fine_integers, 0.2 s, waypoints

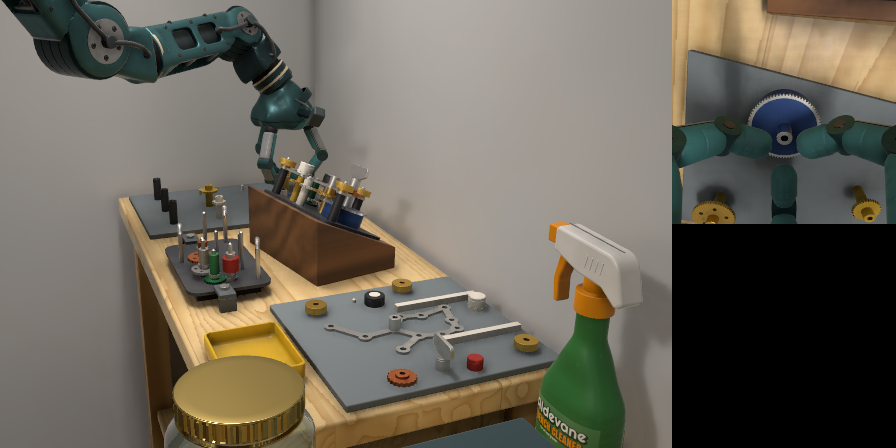R 582 -114 55, 0 0 -100, -60 80 0, 20, tips 0 -18 136, 16 9 136, -16 9 136. Base. Camera -384 -744 379, 83 46 -32, 49 -87 1
58180,-11364,5549,9827,-29781,14,2042,0,-1835,13609,1622,936,13599,-1598,923,13600,0,0,0

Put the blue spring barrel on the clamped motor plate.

58050,-11403,3941,9841,-29795,31,1793,0,-1735,13509,1422,836,13499,-1398,823,13500,-8,0,1
